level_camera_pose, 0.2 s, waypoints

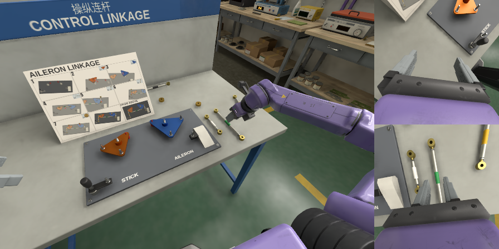R 205 480 510, -20 89 41, 90 0 44, 34. L -497 394 207, 28 85 45, 85 0 -53, 94. Base. Head -20 46. Camera 543, 0 72 70, 100 0 0
R551620378480589541590500544034 L376599302528585545585500447094 B500500500 E500500

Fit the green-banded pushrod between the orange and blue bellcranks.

R550624380
